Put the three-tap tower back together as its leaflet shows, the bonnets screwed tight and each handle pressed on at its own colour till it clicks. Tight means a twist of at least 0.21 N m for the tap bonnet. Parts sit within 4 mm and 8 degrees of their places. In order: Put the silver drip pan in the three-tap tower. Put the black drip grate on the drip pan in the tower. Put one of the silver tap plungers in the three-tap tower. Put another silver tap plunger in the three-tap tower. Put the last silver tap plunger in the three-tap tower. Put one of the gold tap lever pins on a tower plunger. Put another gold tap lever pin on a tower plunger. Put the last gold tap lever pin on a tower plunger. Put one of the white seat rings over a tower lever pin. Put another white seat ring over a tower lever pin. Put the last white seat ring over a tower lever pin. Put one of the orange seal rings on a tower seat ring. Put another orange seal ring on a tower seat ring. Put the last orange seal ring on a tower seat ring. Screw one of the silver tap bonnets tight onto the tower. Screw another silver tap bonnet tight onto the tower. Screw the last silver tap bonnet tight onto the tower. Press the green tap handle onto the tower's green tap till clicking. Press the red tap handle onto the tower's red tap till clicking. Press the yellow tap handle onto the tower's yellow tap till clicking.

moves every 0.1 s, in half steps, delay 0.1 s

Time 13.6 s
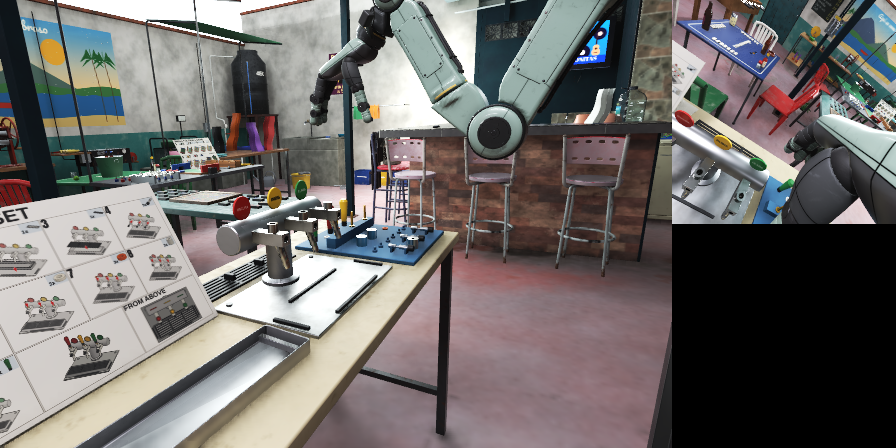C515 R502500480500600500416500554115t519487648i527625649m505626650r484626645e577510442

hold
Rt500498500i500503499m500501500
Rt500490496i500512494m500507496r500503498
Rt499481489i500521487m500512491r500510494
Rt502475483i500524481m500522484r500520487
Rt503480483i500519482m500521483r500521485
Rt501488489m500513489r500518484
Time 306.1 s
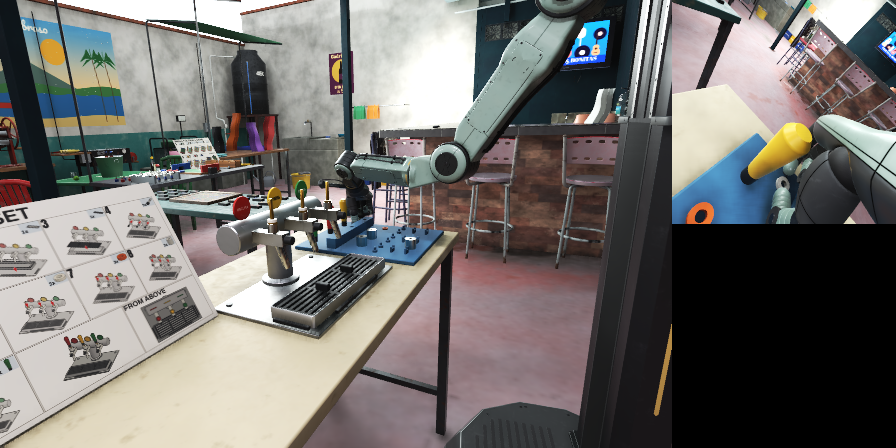C515 R516591584507600502529496596009t522536629i523576631m508552589r487549579e573529498

Rt500503500i501494500
Ri501495500
Rt500499499i500498498
Rt500501498i500497497m500500497r500500497
Rt500502498m500500496
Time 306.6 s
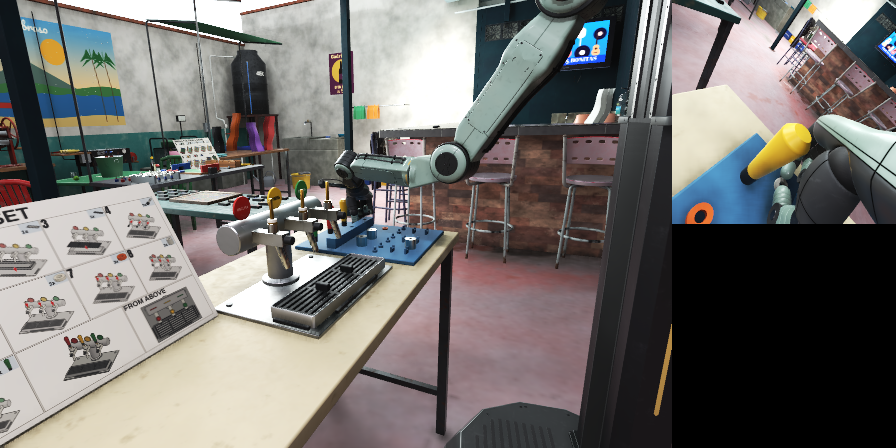C515 R516591584507600502529496596003t522538629i525569632m508552589r487549579e573529498

Rt500505498i500496499m500500496r500500496
Rm500500496r500500497
Ri501496499m500500496r500500497
Rm500500496r500500497
hold
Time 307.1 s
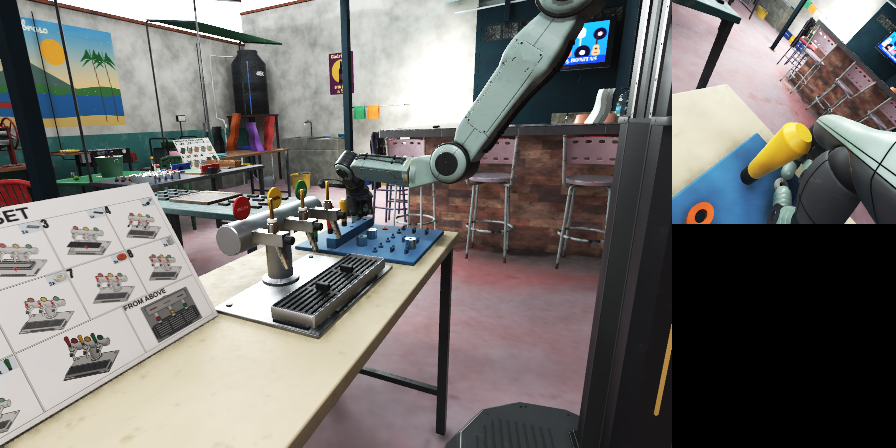C515 R516591584507600502529496596003t522538629i524569631m508552583r487549574e573529498

Rm500501497r500501497
hold
R500496500
R500494500m500500499r500501499
R500490500
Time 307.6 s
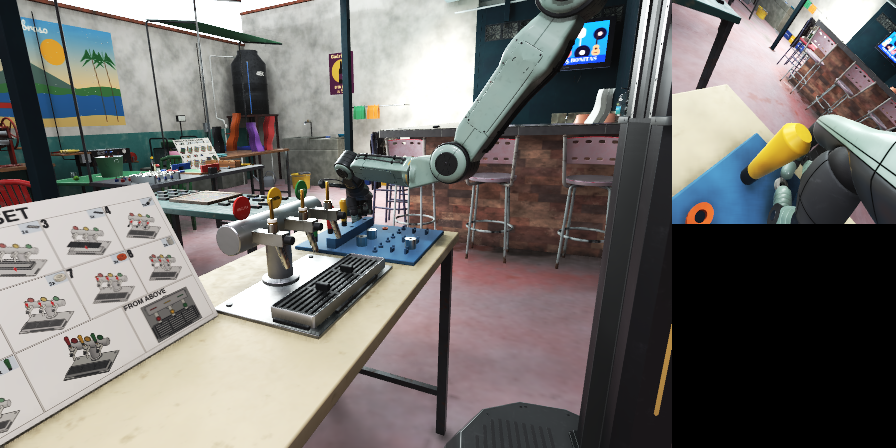C515 R516591585507600502529496596004t522538629i525569632m508553578r487550570e573529498

R500488498
R500492498
R500496500
hold
hold
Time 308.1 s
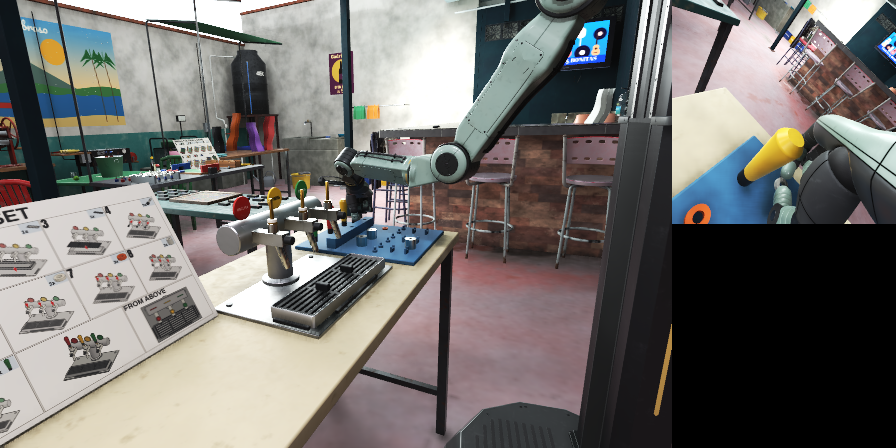C515 R516589584507600502529496596004t522538629i525569632m508553578r486551570e573530497

R500498500
R500486498
R499472494500496500500
R498456484500490500500
R499442474500484500500
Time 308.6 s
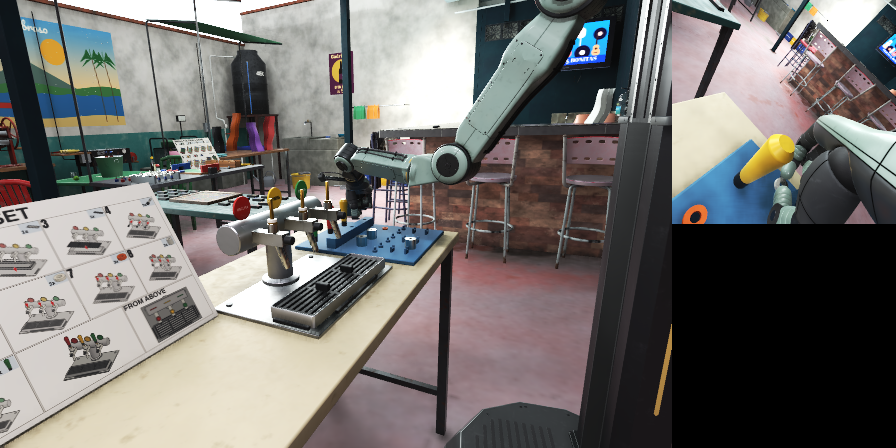C515 R516584584507600502526496596004t522538629i525569632m508553578r486551570e574530497

R500432460500476498500
R499426448500470498500
R498424442500466500500
R498424440498464500500
R496426438498462498500
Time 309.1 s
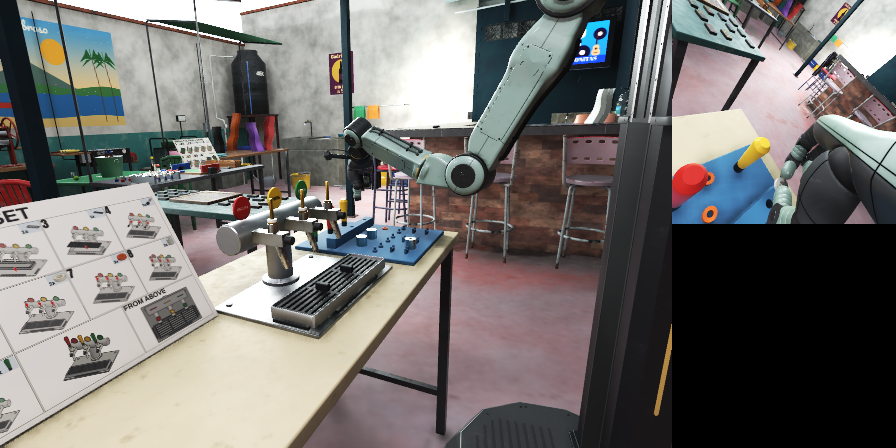C515 R516564571506600505500495600004t522538629i525569632m508553578r486551570e581536489

R494428436498462498500
R487438431498462500500
R480448424498462500500
R473460414498462498500t501504499i500495497
R467468407498464498500
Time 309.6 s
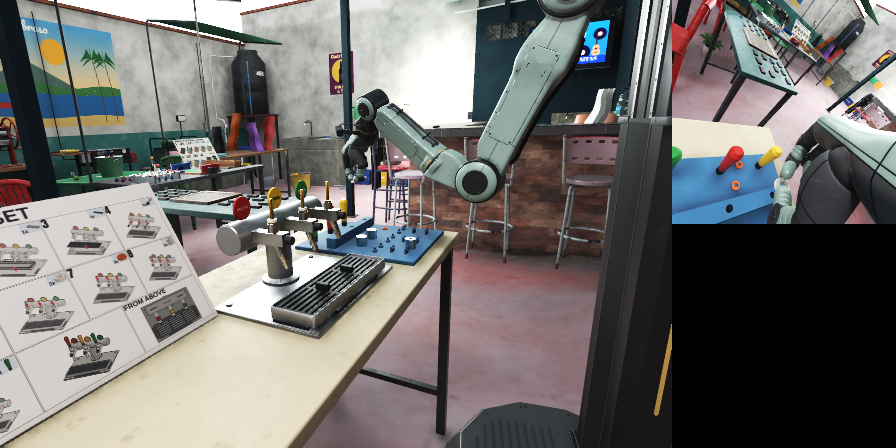C515 R512547552504600507465495594004t522538629i525569632m508553578r486551570e584539483

R462476403498464500500
R462478403498462500500
R462476405498462500500
R465476407498462500500
R469476413498462500500
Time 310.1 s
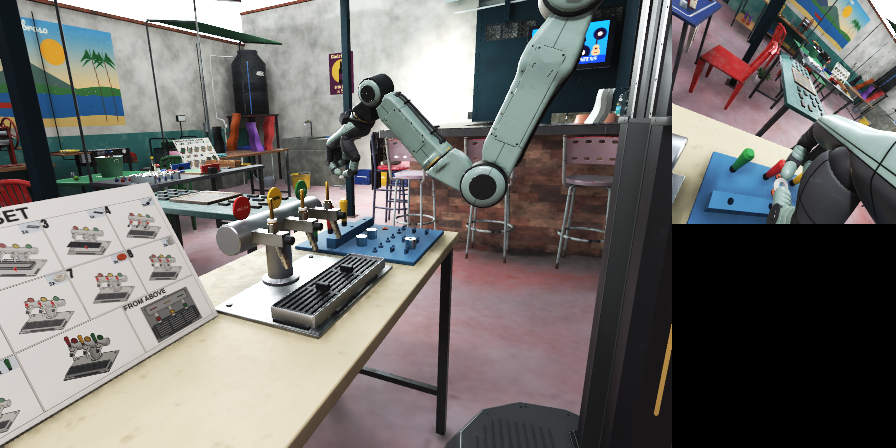C515 R503540528502600508438495578004t522538629i524568631m508553578r486551570e584540476

R472476416498462500500
R476478422498462500500
R481478428498462500500
R483476429498462500500
R483476431498462500500
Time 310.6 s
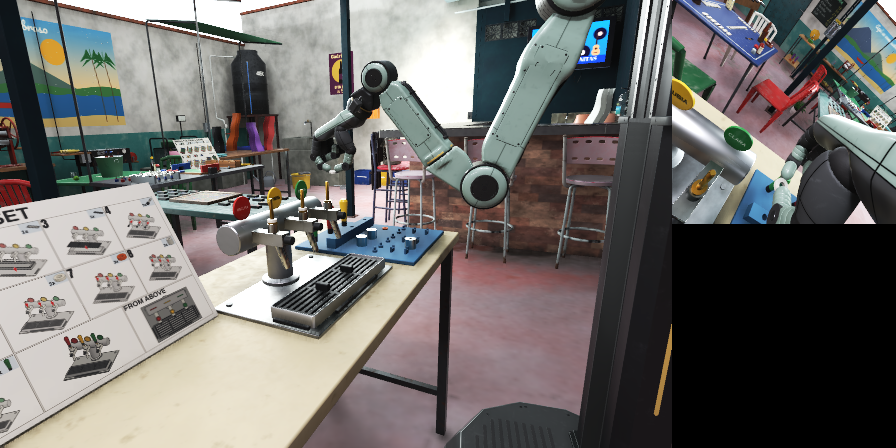C515 R496533504499600509413495548004t522538629i524568631m508553578r486551570e582540472

R483478431498464500500
R484482435498466500500
R487490447498472500500
R490498463498478500500
R494506479
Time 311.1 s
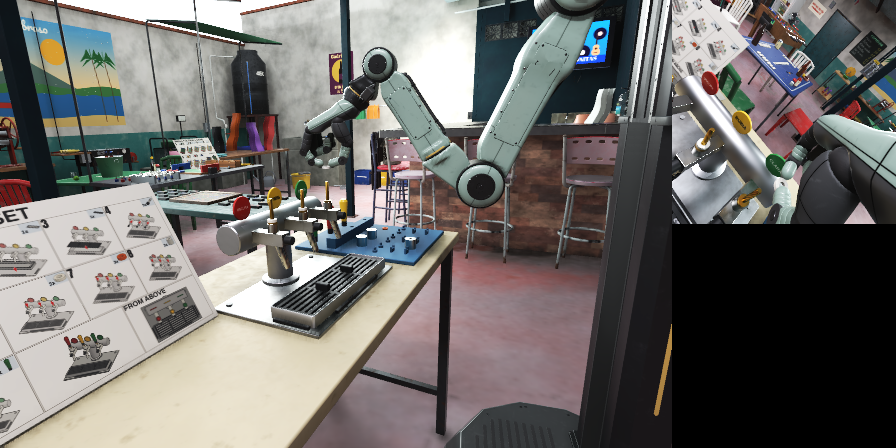C515 R492529487496600508402495520004t522538629i524568631m508553578r486551570e579539470

R497510490498496500500
R500508496498498500500
R500504500
hold
hold
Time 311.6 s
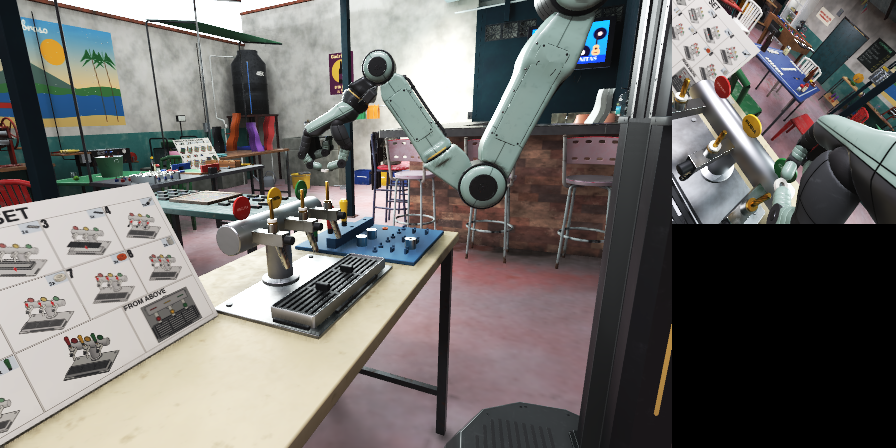C515 R491530485496600507401495516004t522538629i524568631m508553578r486551570e580539469

R500508500500500496500
R500514500499500492500
R500518502497500490500
R502522502497500490500
R502524502499500492500
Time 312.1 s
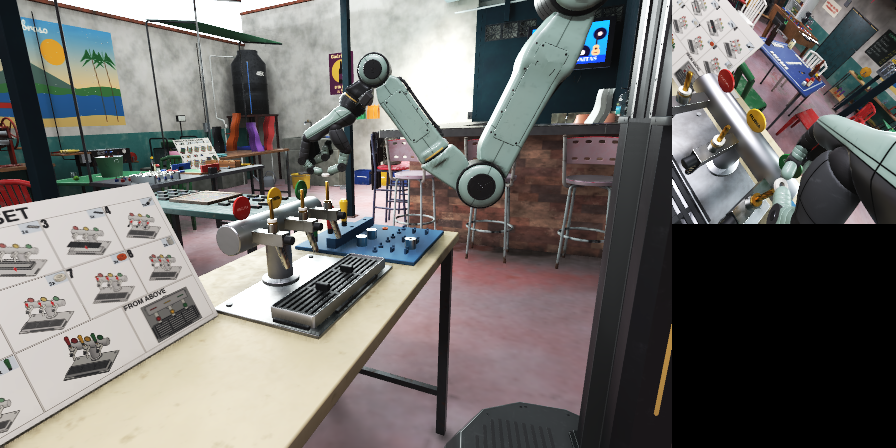C515 R492534485502600506401501516004t522538629i524568631m508553578r486551570e579539470

R500524500
R500524498498500498500
R500526500496500500500t501505498i501496499
R500528502494500501500
R500530502494500503500
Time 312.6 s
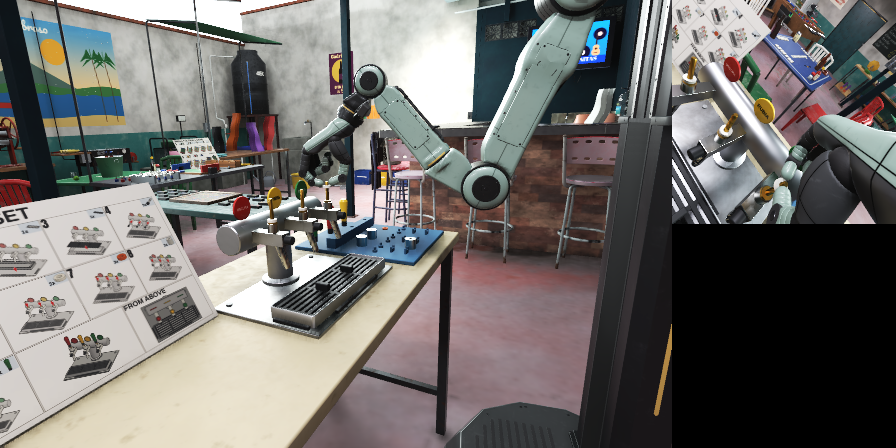C515 R492541485505600504401504516004t523538629i524568631m508553578r486551570e581540469

R500530500494500503500
R500526500494500501500
R500520500
R500516500
hold
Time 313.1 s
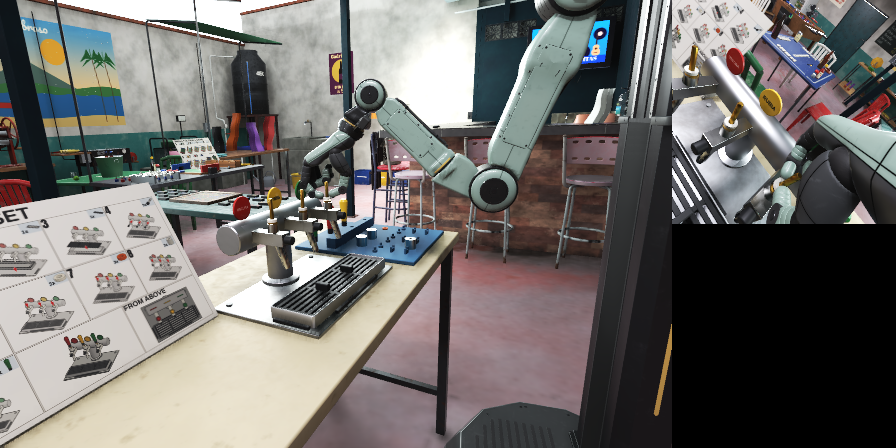C515 R492548485504600499401504516004t523538629i525569632m508553578r486551570e586541469

hold
Rt500504498i500497498
Rt500501499i500499499
Rt500499500i500501500
hold
Rt500499500i500501500
Rt500498500i500502500
Rt500496500i500504500
Rt500495500i499507500m500499503r500499503
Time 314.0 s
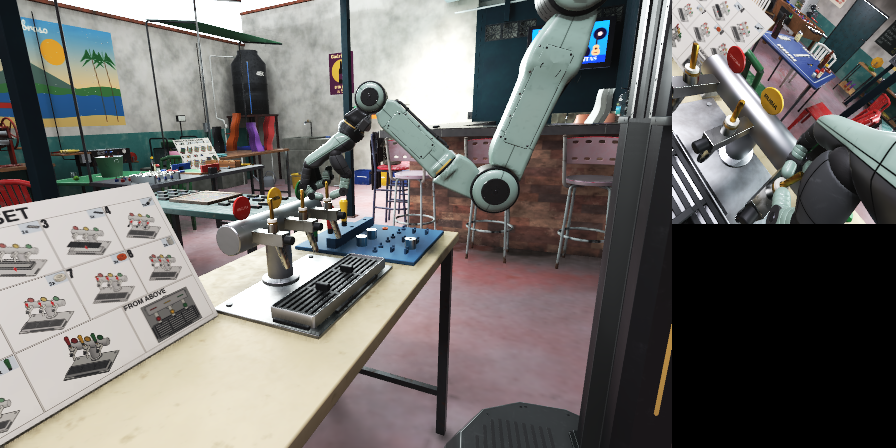C515 R492548485504600499401504516007t523536629i525570631m508553578r486551570e587542469

Rt500498500i499506500m500500507r500499506
Rt500501500m500499508r500499507
Rt500503500m499500507r500499506
Rm499500505
Ri500500499r500499502
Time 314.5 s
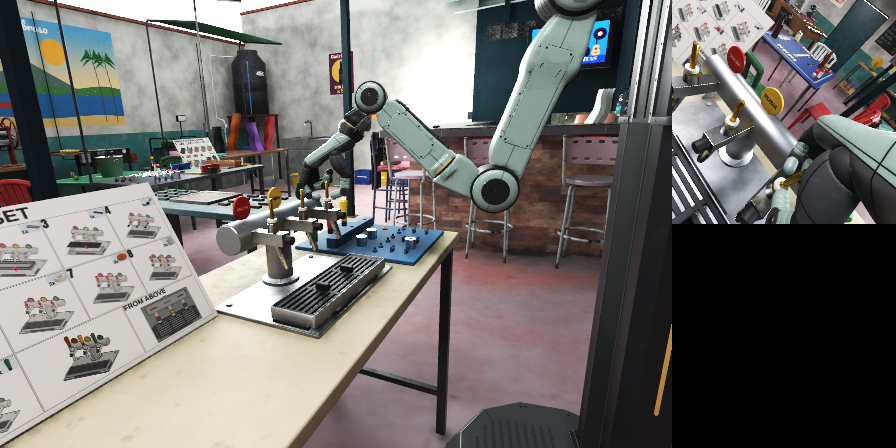C515 R492548485504600499401504516011t523535629i524577631m508552587r487549578e587542469

hold
Rr500500501
R500498500
R500486500t500499500
R500472500
R502458502
R505452506500500502500
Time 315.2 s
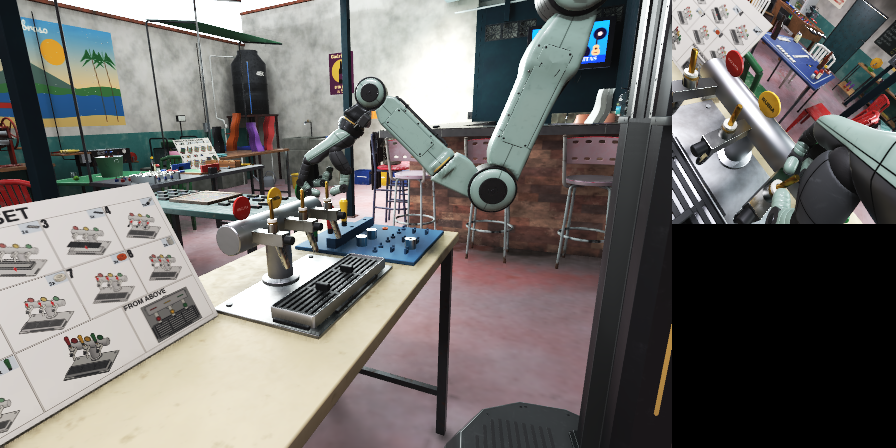C515 R492545485504600499401504516011t523535629i524577630m507552589r487548580e585541469

R512456517503500506500
R521466532503498512500
R534480555506498516500
R540494574506498520500
R533508587506498516500
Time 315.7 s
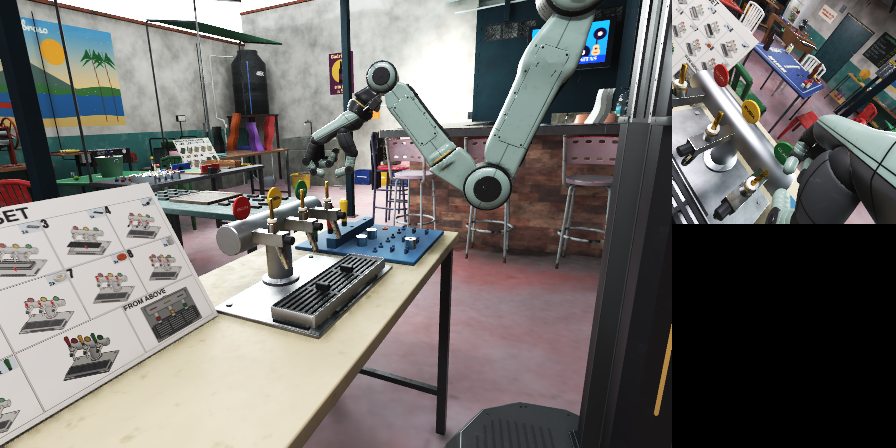C515 R496535493495600502401495515011t523535629i524577630m507552589r487548580e586541472

R521520594503496510500
R508530598502496502500
R498534601500496496500
R494534603499494494500
R494532603499496494500
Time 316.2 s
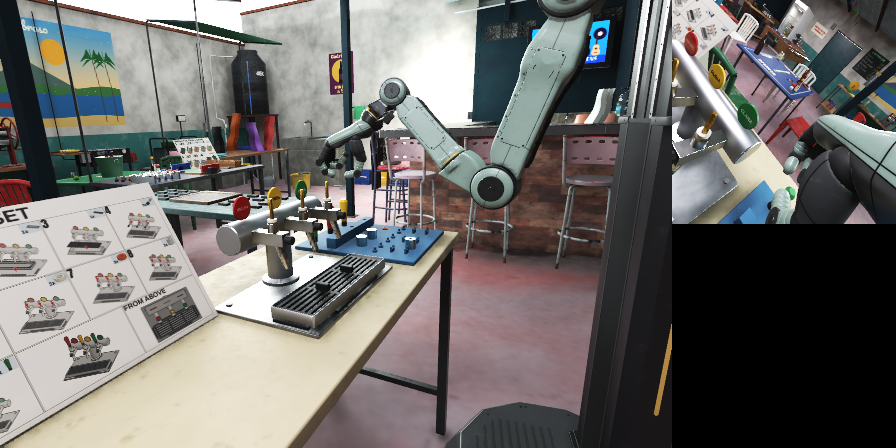C515 R501541519489599503401488511011t523535629i524577630m507552589r487548580e592542479

R494532601499496494500
R494534601499496494500
R492534601499496494500
R492534599499496494500
R491538595499494494500
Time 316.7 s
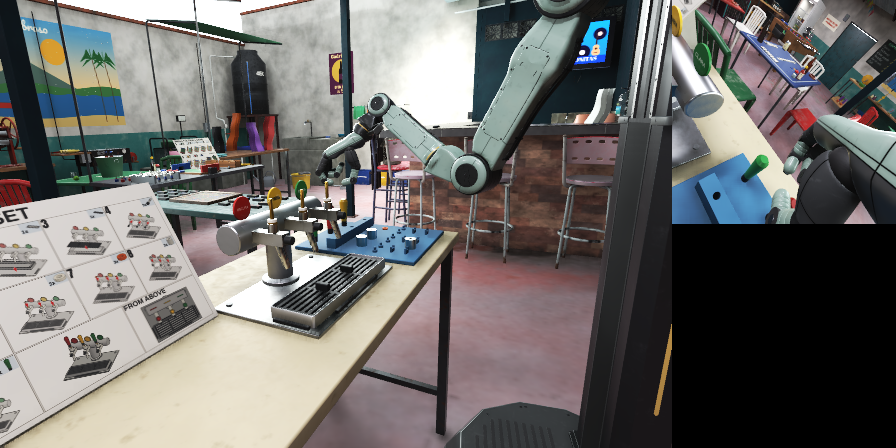C515 R499550547495600501400495506011t523535629i524577630m507552589r487548580e585535495

R491546587500494496500
R489560573500496498500
R488572558502496502500
R486580540502494504500
R486582525502496504500
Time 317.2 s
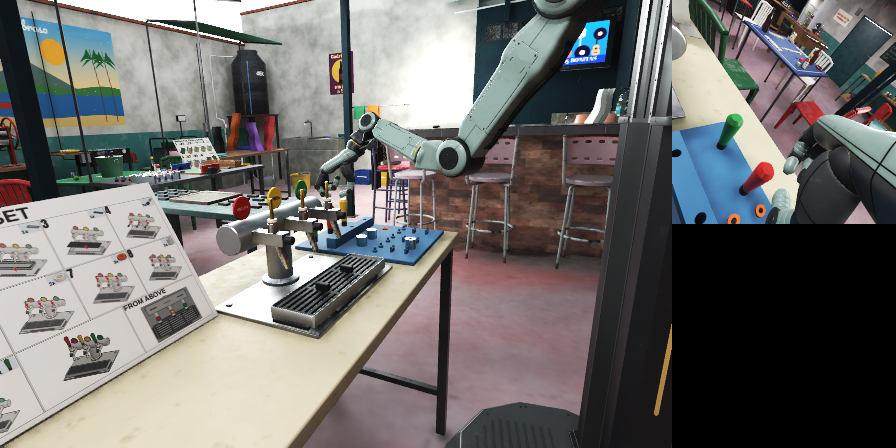C515 R496565569498600498400498500011t523535629i524577630m507552589r487548580e580527509

R489574513504498504500
R495562507
R498548500502500502500
R498532498
R498516498
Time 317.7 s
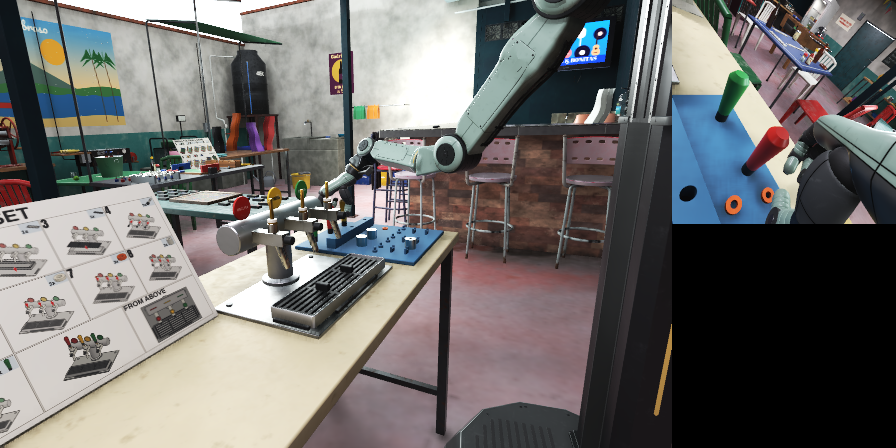C515 R494584573496600499400496498011t523535629i524577630m507552589r487548580e579525511

hold
hold
hold
R502508500500498500500
R504514500
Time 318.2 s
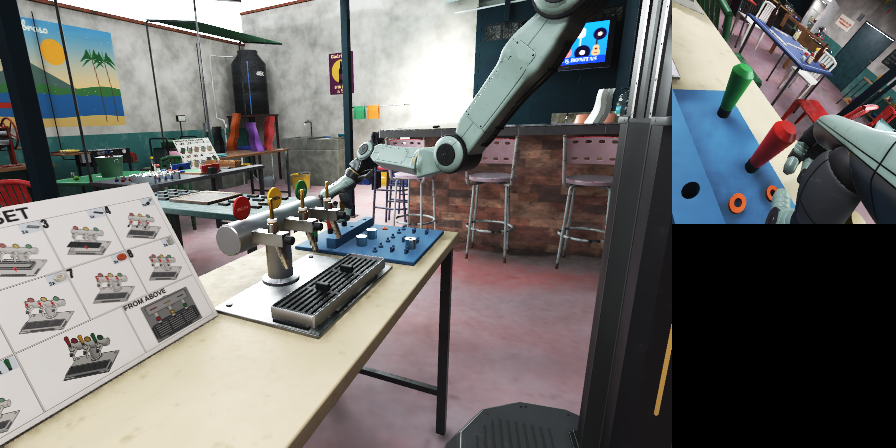C515 R494586573496600500400496498011t523535629i524577630m507552589r487548580e579525511

R506518499
R504520498
R502518498
R502512500
R500506500
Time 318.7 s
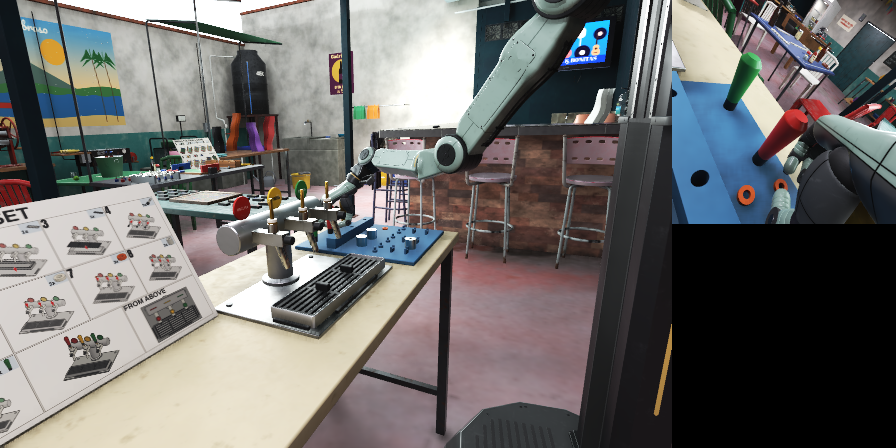C515 R495590573496600500400496497011t523535629i524577630m507552589r487548580e579525511

hold
hold
hold
Rt500504500i500497500
Rt499505500i500495500
hold
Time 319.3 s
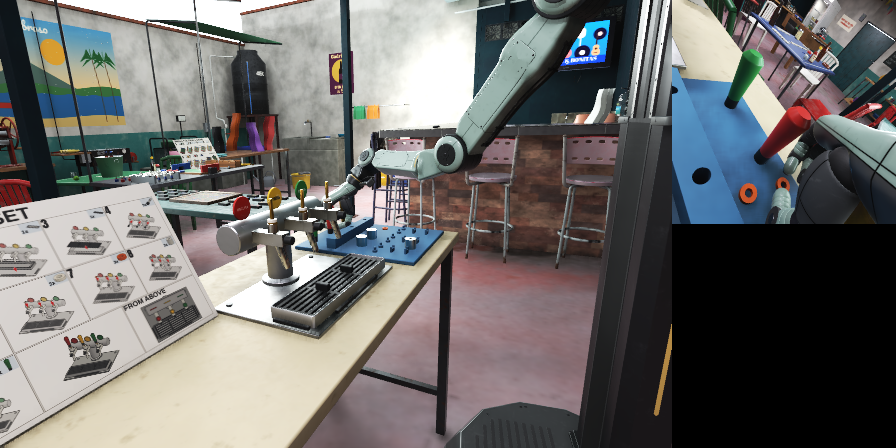C515 R495591573496600500400496497008t523537629i524576630m507552589r487548580e579525511

Rt500502500i501495500
Ri500495500
Rt500501500i500495500
Rt500499499i500499499
Rt501502498i501498498m500500497r500500497
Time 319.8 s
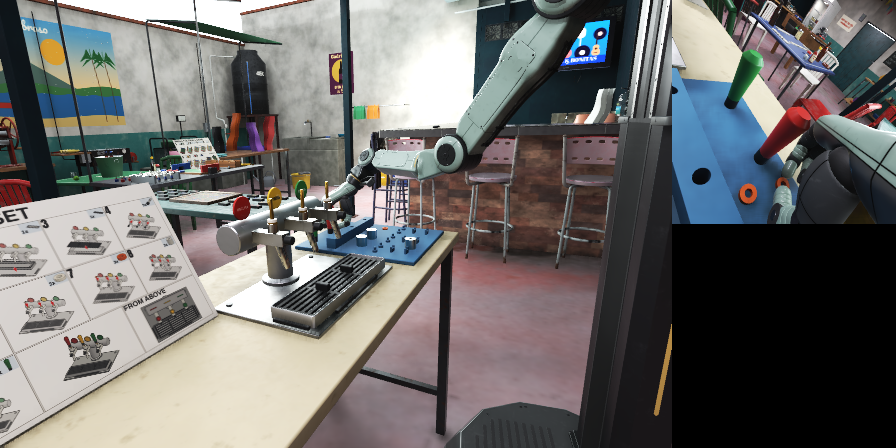C515 R495591573496600500400496497004t522539629i524571631m507552589r487548580e579525511

Rm501500496r500500496
Rt501504499i501496499
Rm500500496r500500497
Rm500500496r500500497
Rt500504498i500496498m500500496r500500497
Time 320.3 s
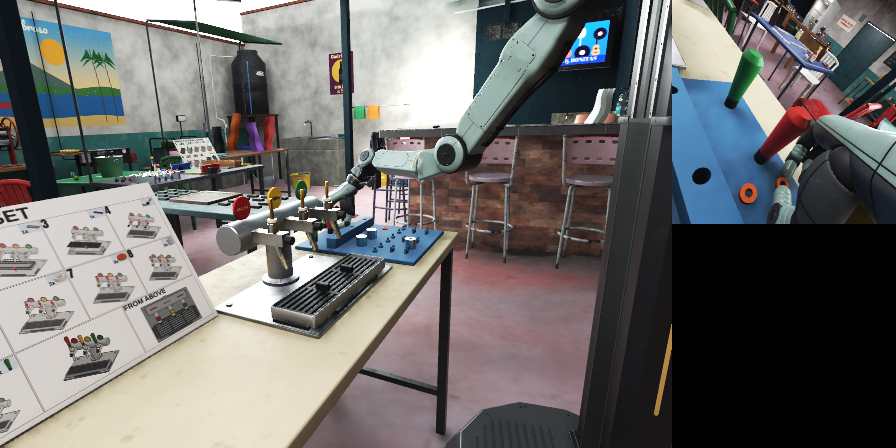C515 R495591573496600500400496497004t523539629i525570631m508552584r487549575e579525511

Rm500500496r500501497
R500498500
R500496500m500501498r500501497
R500494500
R500492500
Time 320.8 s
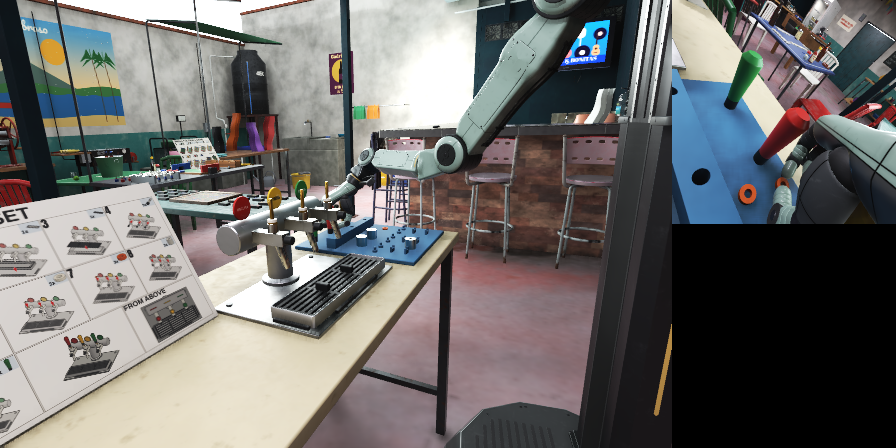C515 R495591573496600500400496497004t522539629i524570631m508553579r487550570e579525511

R500490500
R500490500
hold
hold
hold
R500484500
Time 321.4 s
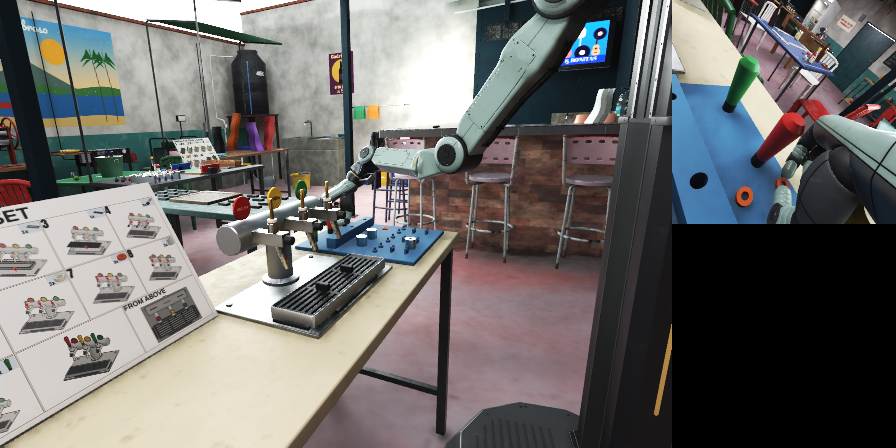C515 R495589573496600500400496497004t522539629i524570631m508553578r487550569e579525511

R496468498
R485450495
R475434490
R460420486502498502500
R450412483
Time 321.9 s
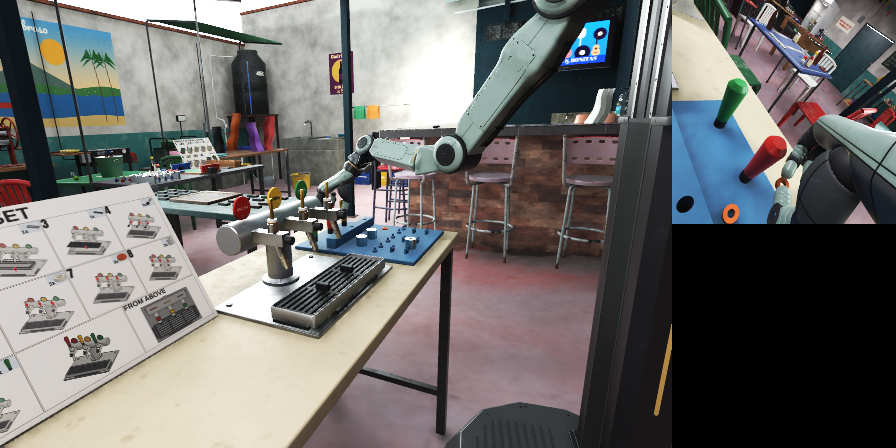C515 R492578572495600500400495497004t522539629i524570631m508553578r487550569e578525511

R446410481
R445410477
R452420463500498500500
R461432448
R471450427
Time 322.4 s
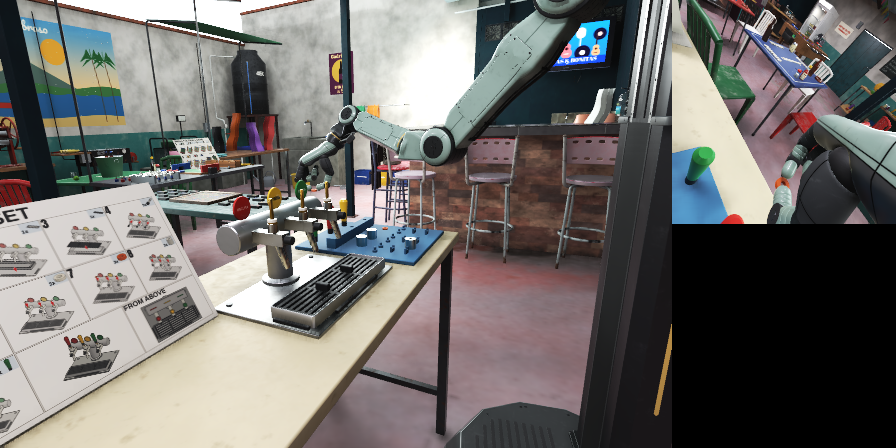C515 R478554565495600501400495496004t522539629i524570631m508553578r487550569e569520511

R479462410498498500500
R484472399
R488476395
R489480391498498498500
R487478391498496498500
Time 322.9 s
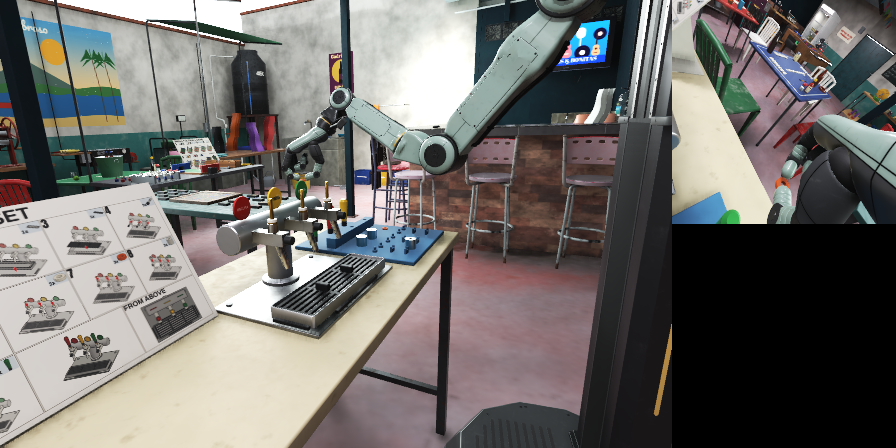C515 R472544541494600501400494495004t522539629i524570631m508553578r487550569e567525499

R485478393
R487480393500498498500
R487478393500498498500
R487476393498496498500
R487476393
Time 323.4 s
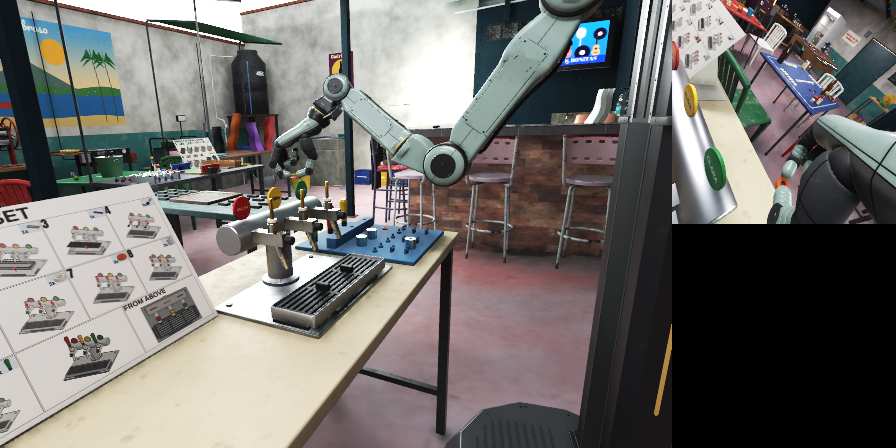C515 R469538511495600501400496493004t522539629i524570631m508553578r487550569e566529486

R487478393498498498500
R489480393
R491480392498496500500t500504499i501495497m500500499r500501500
R495484392
R497488392500496500500
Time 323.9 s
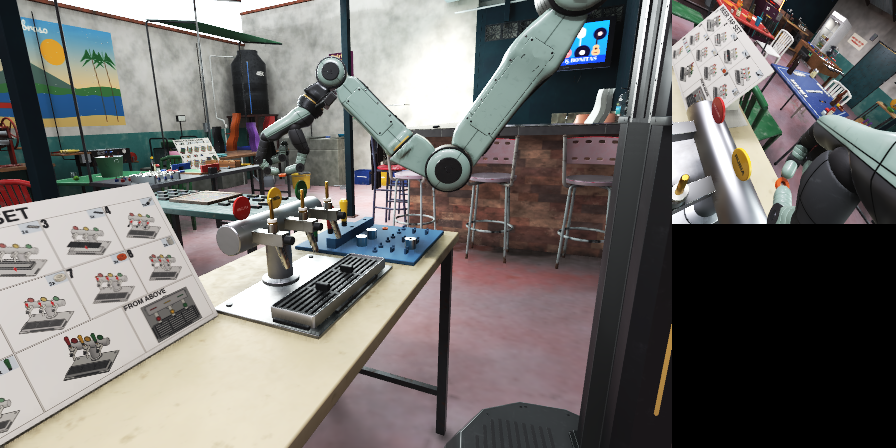C515 R466532481496600500401496491004t522538629i524570631m508553578r487550569e563530474

R501490389500494500500
R501492389
R501494391498496500500
R502494397498494500500
R502500417
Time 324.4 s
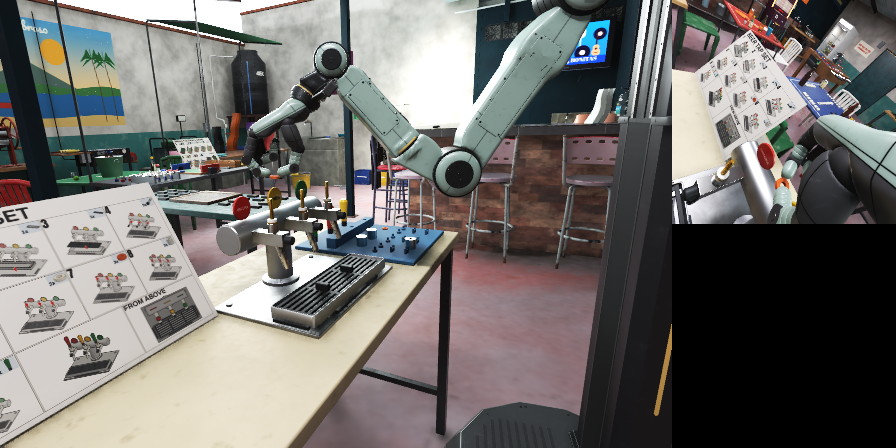C515 R466529451496600500401496487004t522538629i524570630m508553577r487551569e562530461

R502506438
R502512464500498500500
R501514486
R500510496
hold
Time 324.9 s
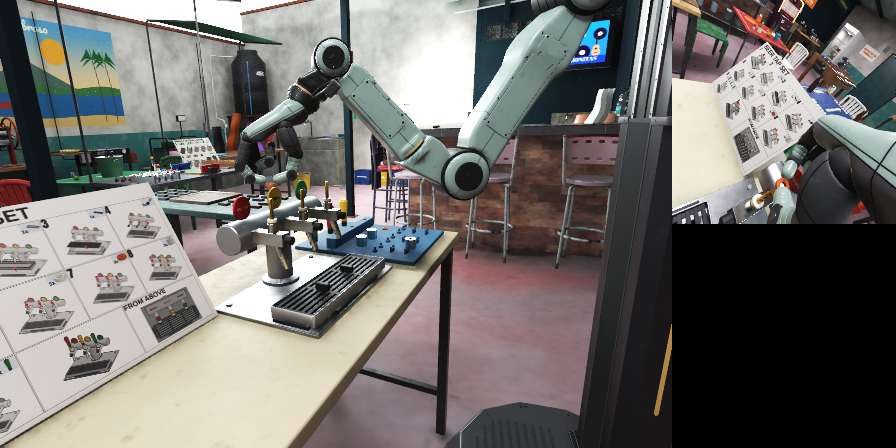C515 R467531436496600500401496485004t522538629i524570630m508553577r487551569e563531454

hold
hold
R500506502500500498500
R498512502499500494500
R496516502499500492500
R496518500501500492500
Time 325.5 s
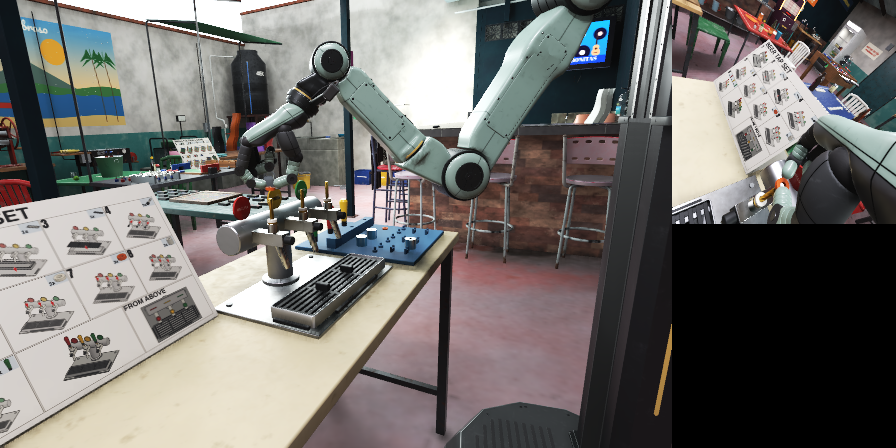C515 R467533436498600499401498484004t522538629i524570630m508553577r487551569e563531454

R498520500501500494500
R500520500500500496500
R500522500
R500524500
R500526500
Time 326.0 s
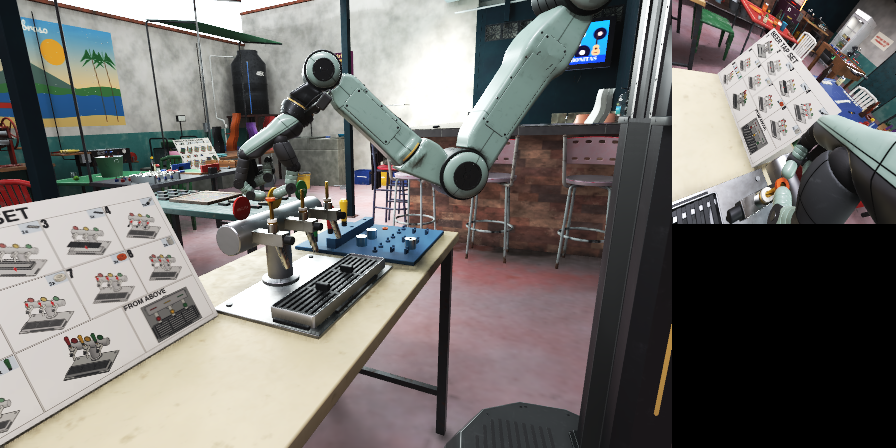C515 R466538436503600500401503485004t522538629i524570630m508553577r487551569e562531455

R500526500
R500524500
R502522500
R500518500
R500512500
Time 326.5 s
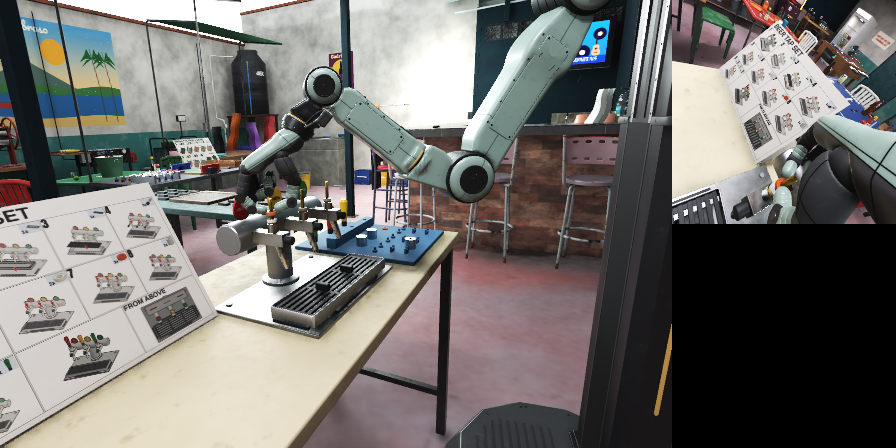C515 R466545436503600500401503485004t522538629i524570630m508553577r487551569e566533455

R500506500i501497499
hold
hold
Rt500503498i500497499
Rt500501499i500499499
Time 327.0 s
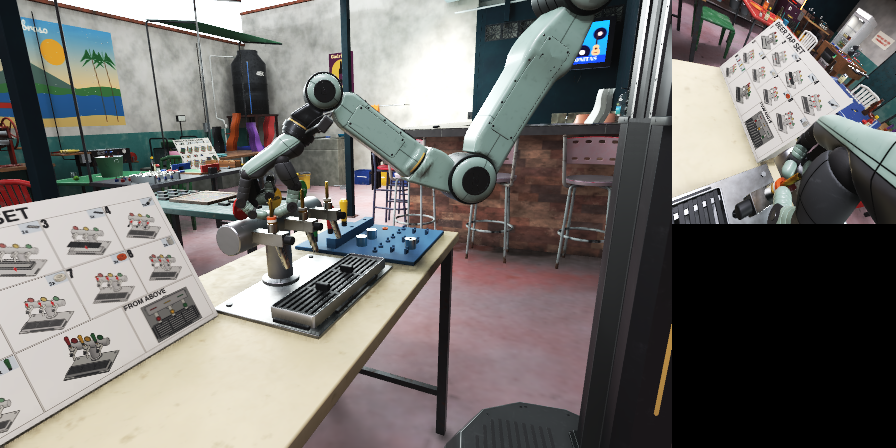C515 R466547436503600500401503485004t522538629i525570631m508553577r487551569e567533455

Rt500499500i500501500
hold
Rt500498500
Rt500496500i499505500m500499505r500499504
Ri499506500m500500507r500499506
